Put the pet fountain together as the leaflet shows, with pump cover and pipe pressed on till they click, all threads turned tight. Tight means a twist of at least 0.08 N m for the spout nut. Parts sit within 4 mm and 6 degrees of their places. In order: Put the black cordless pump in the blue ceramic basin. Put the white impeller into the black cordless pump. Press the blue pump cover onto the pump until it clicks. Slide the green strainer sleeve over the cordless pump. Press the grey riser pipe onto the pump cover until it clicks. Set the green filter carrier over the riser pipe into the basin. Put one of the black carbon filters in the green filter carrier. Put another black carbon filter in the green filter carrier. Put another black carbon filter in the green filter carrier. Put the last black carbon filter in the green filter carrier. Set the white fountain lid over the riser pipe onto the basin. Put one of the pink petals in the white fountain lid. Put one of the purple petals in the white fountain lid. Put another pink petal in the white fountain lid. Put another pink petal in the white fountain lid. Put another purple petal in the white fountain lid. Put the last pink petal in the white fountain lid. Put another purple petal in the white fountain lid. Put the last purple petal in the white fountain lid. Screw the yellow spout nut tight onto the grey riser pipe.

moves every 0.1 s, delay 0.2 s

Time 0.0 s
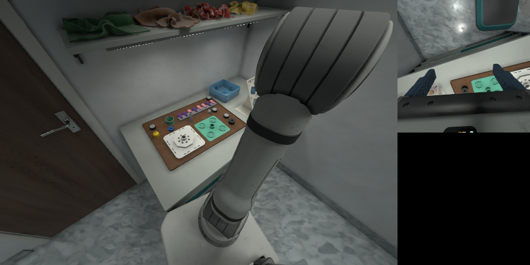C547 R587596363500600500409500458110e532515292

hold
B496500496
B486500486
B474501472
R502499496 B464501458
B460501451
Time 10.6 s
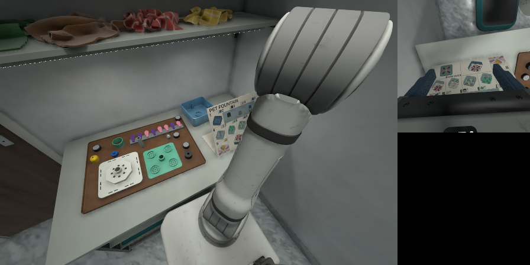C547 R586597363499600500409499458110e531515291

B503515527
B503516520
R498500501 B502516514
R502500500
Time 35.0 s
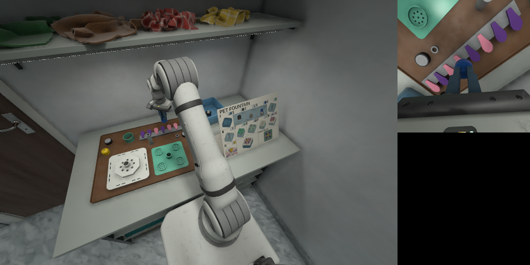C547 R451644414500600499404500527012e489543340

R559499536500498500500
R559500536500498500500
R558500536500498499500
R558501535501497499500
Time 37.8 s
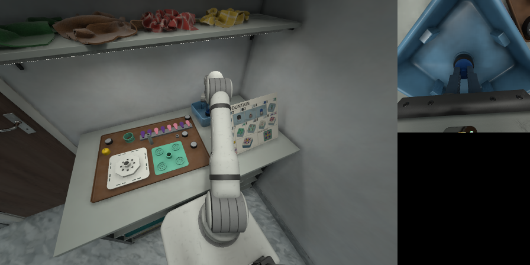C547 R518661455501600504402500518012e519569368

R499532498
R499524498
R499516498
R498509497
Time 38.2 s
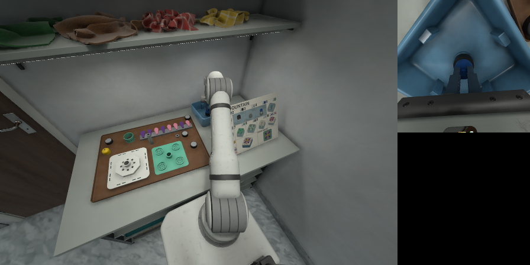C547 R518661456501600505402500518012e519568368

R498505497
R499504497
hold
hold
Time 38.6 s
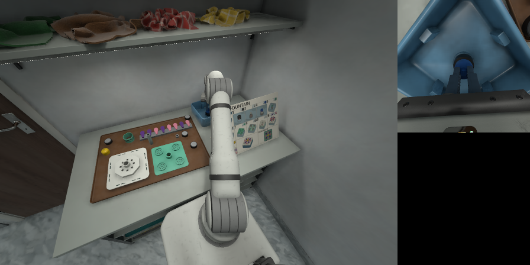C547 R518661454501600502402500518012e519568366

hold
R499498498
R499492498
R499486499
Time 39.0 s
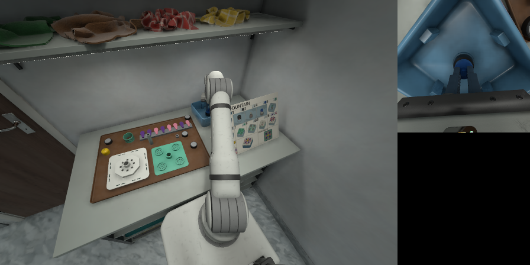C547 R518660454500600501402500518012e519569366

R500484500
R500489501
hold
hold
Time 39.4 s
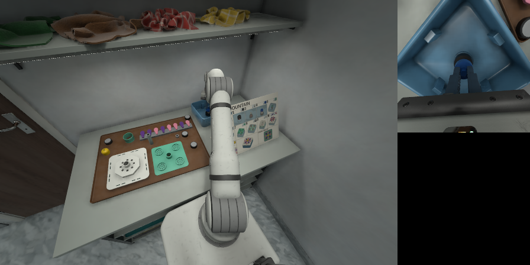C547 R518655454500600500402500518012e519567365

hold
hold
R501502499498500500500
R500504499496500501500
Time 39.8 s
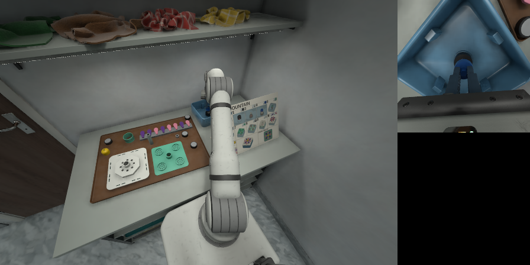C547 R518655454500600500402500518012e519567365

R500507499496500501500
R500509499497500501500
R501511499
R501512500
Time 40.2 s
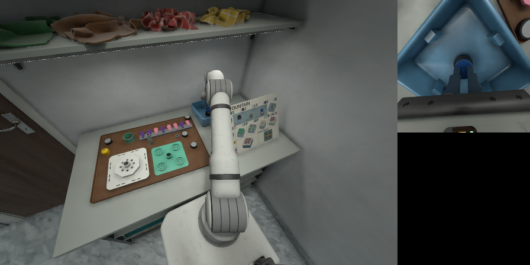C547 R518657453499600495402500518012e519570367

R500514500
R499515499
R499520498
R499525498
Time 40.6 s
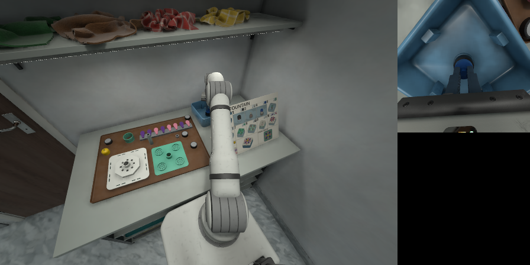C547 R518660454499600496402500518012e520573369

R499529498
R499534497
hold
R499533497
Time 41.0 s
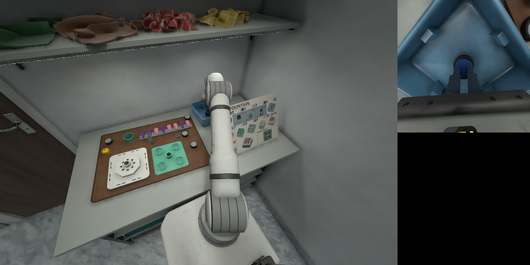C547 R518661456499600499402499518012e519572370

R499525497
R499517497
R499511497
R499506497
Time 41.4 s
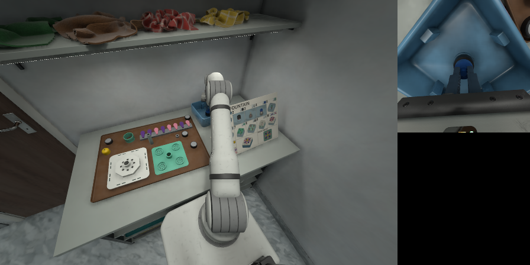C547 R518660455499600499402499518012e520572369

R499506497
hold
hold
R499500498
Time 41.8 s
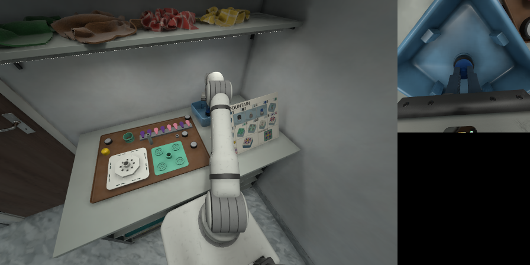C547 R518660454499600496402500518012e520572368

R499493498
R499487499
R500485500
R500490500
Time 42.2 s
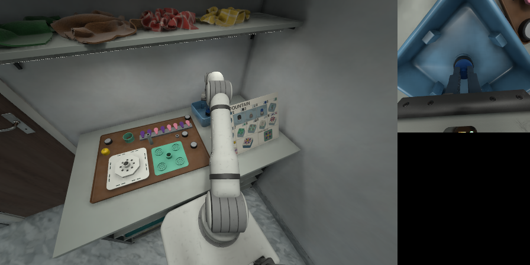C547 R518659453499600495402500518012e520572368

R501496502
hold
hold
hold
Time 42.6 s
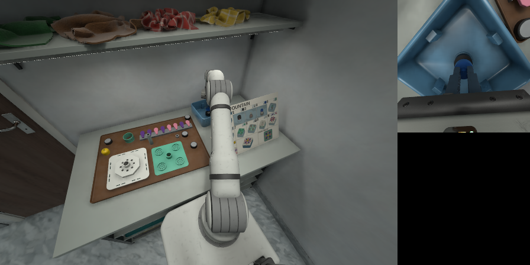C547 R518655454499600495402500518012e520571367

R500506499
R500512499
R500515499
R500514499
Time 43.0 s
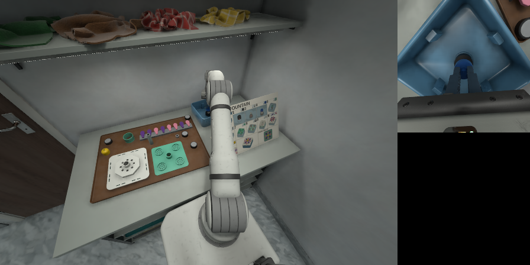C547 R518657454499600495402500518012e520571367

R500514499
R500514499
R500519498
R499523498
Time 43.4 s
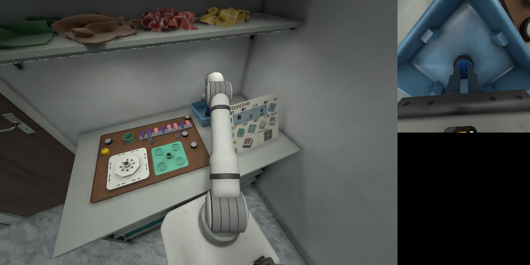C547 R518661455499600497402499518012e520573369

R499528497
R500502502500500500500
R501502501
hold
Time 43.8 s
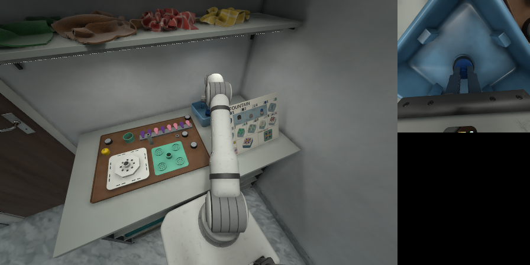C547 R518663454499600496402499518012e520574369

hold
hold
R500500498498500500500
R500498497497500500500
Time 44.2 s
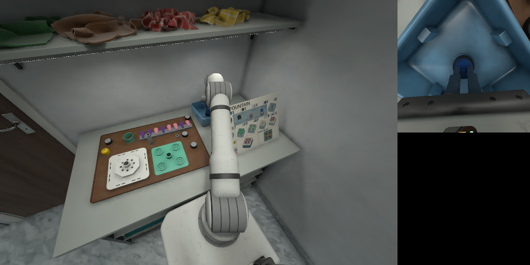C547 R518663454499600497402499518012e520573368

R500497496
hold
hold
hold
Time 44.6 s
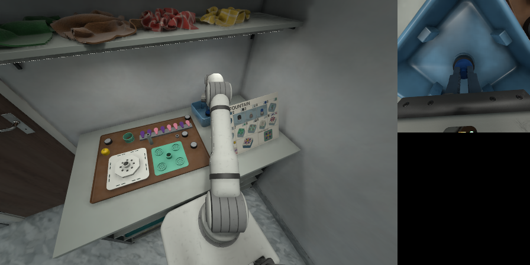C547 R518663454499600496402500518012e520573368

R500492497498500500500
R500486497
R500481497
R500483500
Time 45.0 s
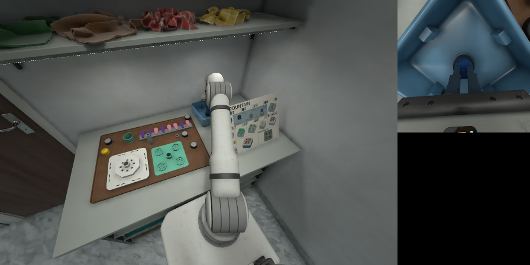C547 R518660453499600494402500518012e520573368

R500490502
R500496503
R500499502
hold
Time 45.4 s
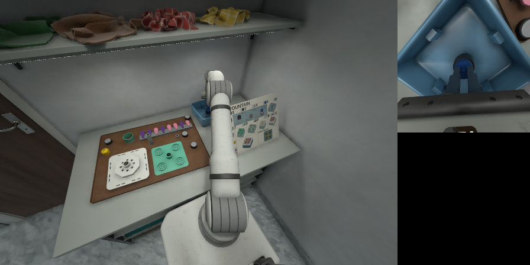C547 R518656454499600494402500518012e520572368

hold
hold
R500505501
R500511501
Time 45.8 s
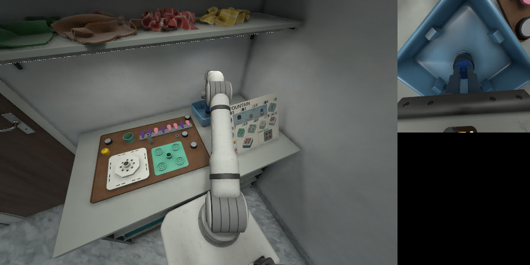C547 R518656454499600494402500518012e520573368

R500514501
R500511500
R500509499
R500508499
